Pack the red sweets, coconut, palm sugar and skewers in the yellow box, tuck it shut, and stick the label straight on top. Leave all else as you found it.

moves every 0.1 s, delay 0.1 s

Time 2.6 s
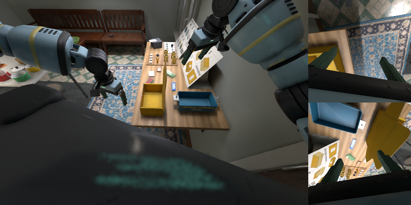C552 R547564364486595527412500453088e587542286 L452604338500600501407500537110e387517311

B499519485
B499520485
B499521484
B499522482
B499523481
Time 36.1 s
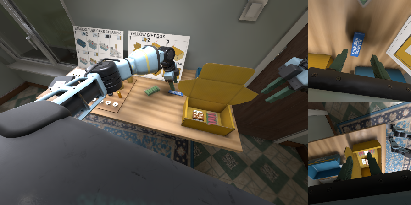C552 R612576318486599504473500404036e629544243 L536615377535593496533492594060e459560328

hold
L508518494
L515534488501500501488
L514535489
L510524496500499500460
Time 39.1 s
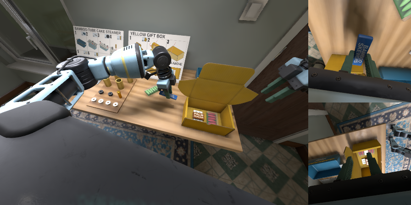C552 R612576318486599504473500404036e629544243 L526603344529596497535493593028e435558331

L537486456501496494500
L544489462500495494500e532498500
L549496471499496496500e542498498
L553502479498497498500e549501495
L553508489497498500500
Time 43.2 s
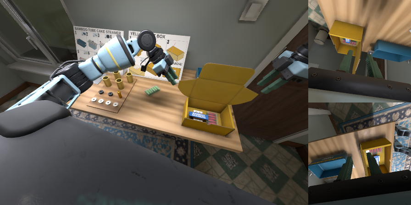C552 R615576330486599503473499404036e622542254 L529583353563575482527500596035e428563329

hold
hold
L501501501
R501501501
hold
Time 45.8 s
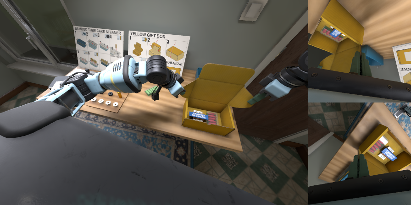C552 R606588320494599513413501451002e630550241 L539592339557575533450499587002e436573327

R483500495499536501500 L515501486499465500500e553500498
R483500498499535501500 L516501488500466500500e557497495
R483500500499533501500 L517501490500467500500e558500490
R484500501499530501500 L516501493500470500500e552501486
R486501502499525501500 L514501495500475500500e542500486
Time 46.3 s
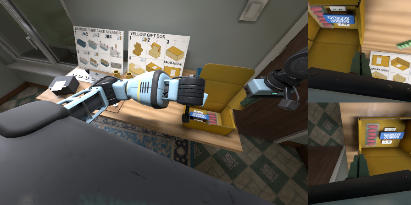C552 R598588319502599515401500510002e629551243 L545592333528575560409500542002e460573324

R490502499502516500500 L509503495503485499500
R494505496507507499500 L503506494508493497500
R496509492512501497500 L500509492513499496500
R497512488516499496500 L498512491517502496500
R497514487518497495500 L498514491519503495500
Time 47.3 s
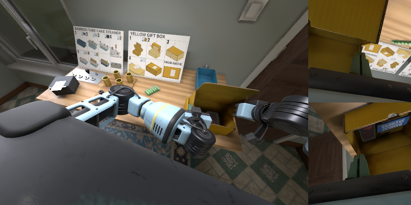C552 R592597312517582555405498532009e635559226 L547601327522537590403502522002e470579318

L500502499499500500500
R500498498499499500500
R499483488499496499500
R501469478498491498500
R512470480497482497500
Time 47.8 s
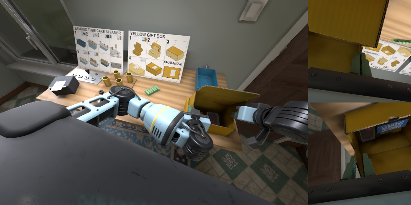C552 R592594309516581557404499529018e636558223 L547601326522535591403503523002e470579318

R523478487495473496522e510476460
R526480500495469497500 Le499504498
R521478515495468497500
R514476527495469497500
R510475536495470497500
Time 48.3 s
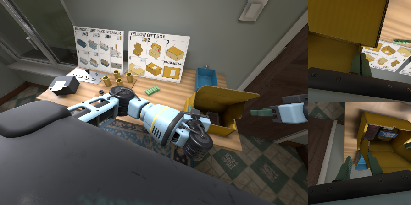C552 R603579308491586551403505474040e640547214 L547601327522535591403502523002e470580318

R509475539495470497500
R508476538495471496536
R498479533496474496500
R484485527497478497500
R470492520497482498500e481490535
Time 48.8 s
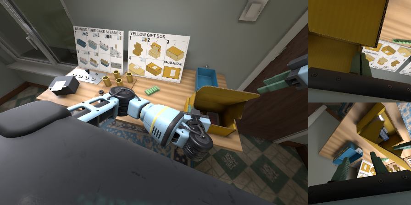C552 R605567326474590534428505431061e633543236 L547601326522535591403502523002e470580318

R459497513498485498500e482492530
R453500510498487498500e482495527
R450500510498487498500
R451500510498487498500
R451499510498487499500
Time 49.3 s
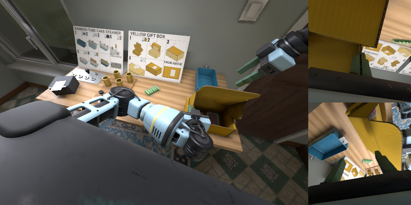C552 R583565334469593520452503412076e622539254 L547601326522535591403502523002e470580318

R451500510498487499500
R452500510498487499500e469493527
R467500507498491499500
R487500502
hold
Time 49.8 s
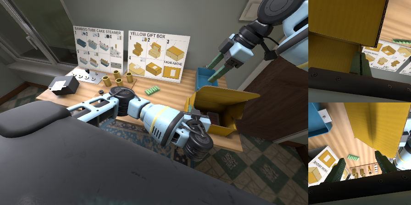C552 R558565339467594508473499404076e607537268 L547601326522535591403502523002e470580318

R501500500
hold
R499501498
R498504487501499500500
R496508477501498501500
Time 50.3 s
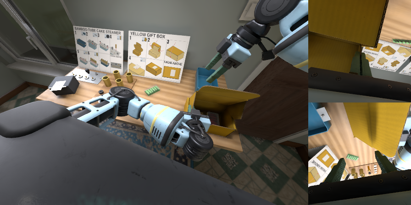C552 R557565338467594509473500404076e607537268 L547601326522535591403502523002e470580318

R496513477
R496516482
R497520486
R498523490
R499525494
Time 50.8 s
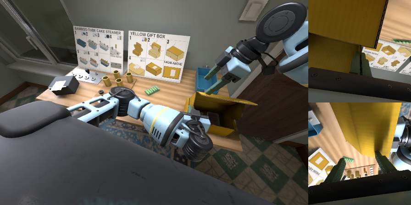C552 R555573328466594510475501403076e615544262 L547601326522534591403502523002e470580318

R500525498500500499488
R500525499e503509497
R501523500500500500485e503508497
R501521501
R502516504500500499490
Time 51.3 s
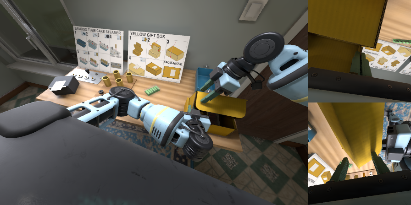C552 R555583326466594509475500403053e616548260 L547601326522535591403502523002e470580318

R501512505
R501512504
R500510502500500500500
hold
R500506500
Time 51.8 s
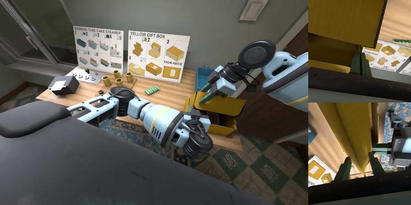C552 R555587328467594510475501403044e616550260 L547601326522535591403502523002e470580318

hold
R500506500499500500503 L500500501498500500516
hold
L500500501499499500500
R500504501499500500497
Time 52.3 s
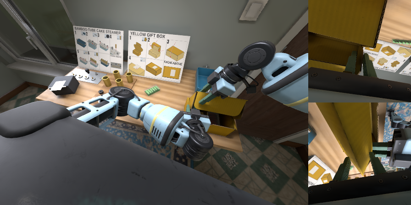C552 R555588327466594510475501403048e616550260 L547601326522536591403502522018e470580318

hold
hold
L500500498
L498499493499502501500
L495498487498503501500e497506497
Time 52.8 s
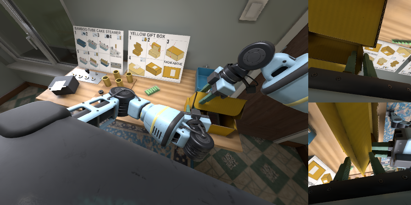C552 R555588328466594510475501403046e616550260 L547601325522537590403502523018e470580318

L496498483498503501500e494524487
L496498483498502502500e491548471
L493498485498501502500e491547469
R500505498505500498500 L480498491495506505500e479526487
R499508495513500496500 L464496497491513509500e459506509
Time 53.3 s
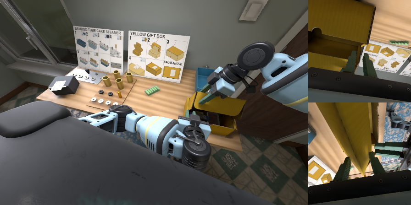C552 R555588328467594511475502403046e616551260 L543600317525542587404500528018e466596308

R498511492517500495500 L458495504488518513500e448494519
R498513490518500495503 L463493509486521515500e449486520
R498515490518500496500 L467491511485522515500e451481519
R498515491517500496500 L468490511485522515518
R499515493516500496497 L463495516488517513500
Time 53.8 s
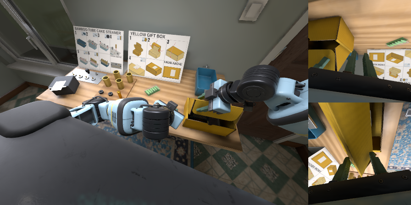C552 R554594323475588541476535410049e624554251 L523596320539569561423488562018e441593316

R499515494515500496500 L456502523493509511500
R499516494510500497496 L451507526496504510500
R498517494502500499510 L449507526498503509500
R498513492490500502500 L448507525499503509500
R498504490479500505518 L448507522499503509500e447475485
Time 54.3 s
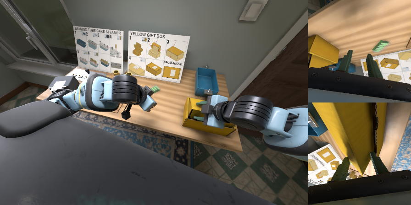C552 R553602319478581555478550416059e627561244 L497597333532582548436481575036e412583317

R498500489475500506500 L446506520500503510500e448471481
R497501489476500506500 L445506518501503510500e450471477
R497506489478499505500 L444506516502503509500
R498509493481499505500 L445505514503503509500
R499509497487500503500 L444503513504503509500
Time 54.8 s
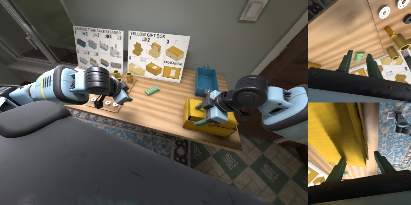C552 R551603313468594514475506403072e623558251 L464601344519586548447468578036e379564301

R499513498494500501500 L444504511504503509500
R500514499 L443503510504503509500
R500514499500500500460 L442503509505503509500
R507504502500500500460 L442503508506503509500
R519490507499500500460e505490496 L443502507506503509500
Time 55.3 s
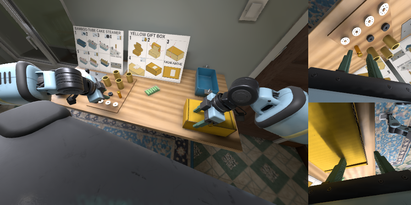C552 R552608313467594510475501403056e622560251 L432603349507583556458452577036e364537281

R533484513499500500460 L443501506506503509500e495460469
R543487517500500500460 L443501505507503509500e498467471
R548494518500501500472 L442502505507502509500e500472475
R549495519 L442502505507502509500e501478478
R548495519 L443502505508503508500e500486478
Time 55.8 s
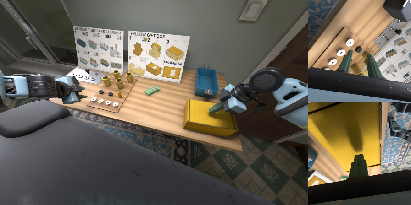C552 R572602320466594509475500403000e626556248 L403603352498576565471438572036e362522269

R548495519 L443502504508503508500e498493479
R535496514 L443501504508502508500
R515498506 L443501505509502508500
L443502506509502508500
R500500500 L443501507509502508500
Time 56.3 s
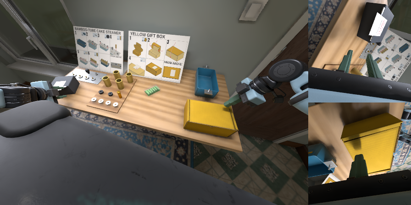C552 R590600327466594509475500403000e626554247 L368605356490562577486422561036e360521255

L459502504506501506500
L483501501
L498500501501500501500
hold
hold
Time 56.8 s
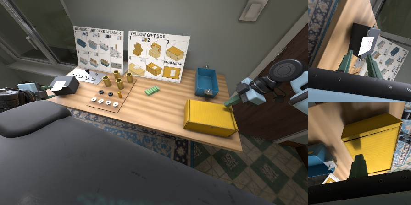C552 R590601327467594509475500403000e626554247 L358605357487557581492418557036e359526252

hold
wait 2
R499500499
hold
hold
L499501502500500500490
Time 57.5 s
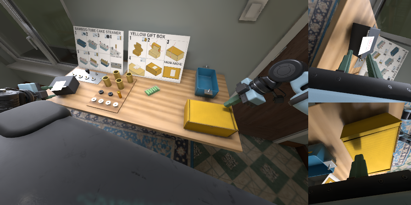C552 R590600326467594509474500403000e626554247 L358605357487557581492418557036e359526252

L494507512500501500500
L490513523499502500500
R500500501 L492515524
L495512520500501500486
L498502514
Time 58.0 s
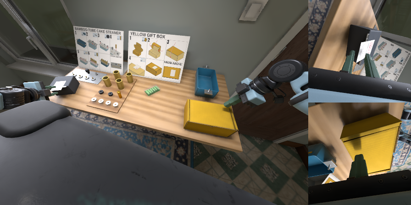C552 R590601326467594509474500403000e626554247 L355610365489558581493418557026e358530259

L499493509500500500487
L499492506
hold
hold
hold
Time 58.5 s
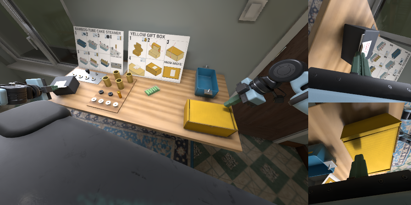C552 R590601327467594509474500403000e626554247 L354608369489558581493418557000e359530263

hold
hold
L500498501
L500492501
L500485502
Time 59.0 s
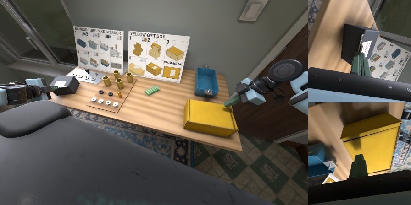C552 R590600327467594509474500403000e626554247 L354608369490558581493418557000e359529263

L500479502
L500468500
L504460497
L525471497499502500500
L546488499499503501500
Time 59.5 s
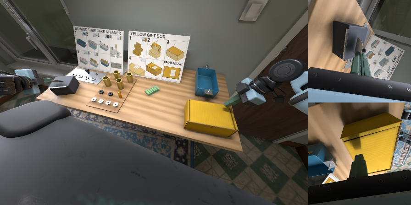C552 R590600327467594509474500403000e626554247 L355594369489558581493418557000e362517261

L555499500499503501500
L557502499499503501500
L557503497499503501500e501505512
L557503496499503501500e500509514
L557503496499503501500e500513517
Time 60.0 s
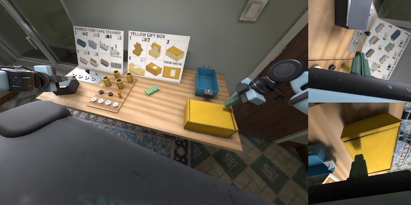C552 R590600327467594509474500403000e626554247 L383591368493559580498420559000e364513266

L556503496499502501500
L557504495499502501500
L556503494499503501500
L556503494499503501500
L556502493
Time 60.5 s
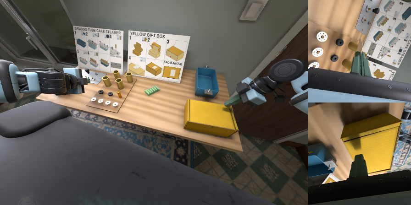C552 R590600326467594509474500403000e626554247 L418593365495561579503421561000e364530281

L557503492500502500500
L556502492500503501500e522581531
L556501492e534577533
L556501491499502500500
R500500500 L557502489499502500500
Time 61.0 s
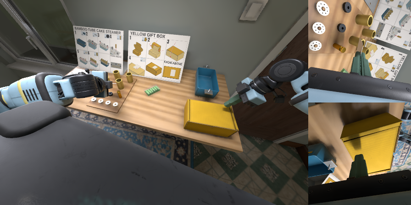C552 R590600326467594509474500403000e626554247 L446594360497562579505421562000e374564295

L557502489500502500500
L557501488500502500500
L555500487499503500500
L555500487
L555500487500502500500
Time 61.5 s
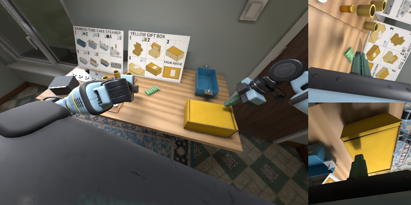C552 R590600326467594509474500403000e626554247 L477594354501563578508423563000e405588310

L549500487500502500500e550507512
L543500487499502500500e539491516
L542499488499502499500e533470526
L546499486500503499500e537458529
L551499484e545463522
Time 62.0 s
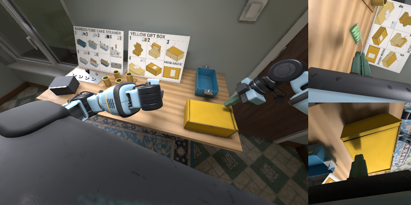C552 R590600327467594509475500403000e626554247 L504594347504563577510423563000e431586320

L553498482499503499500e551472512
L554498481498503499500e552481503
L553497481499503499500e552490495
L553496480499503499500e551495489
L553497479499503498500e549497485
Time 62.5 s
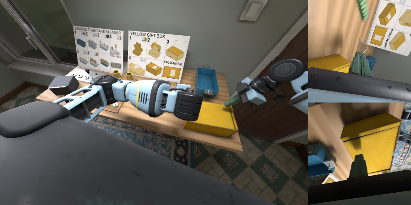C552 R590600326467594509474500403000e626554247 L533593337508564577512423563000e459572325

L553496478499503498500
L553495477500503498500
L552494476500503498500
L552494475500504498500
L545495478
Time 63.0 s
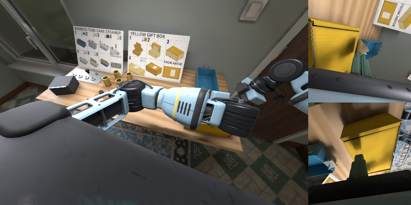C552 R590600326467594509474500403000e626554247 L565590323514565575514424563000e490568311

L524497488500502499500
L506499497
hold
hold
hold
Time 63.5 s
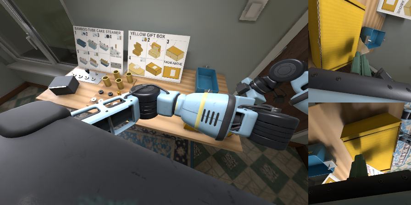C552 R590600326467594509474500403000e626554247 L574589318517564575514423563000e495567307

L502513501
L502524502
L500522499
R498501500500499500500 L499514494e499505498
R485506498500498500500 L498512491e500504498
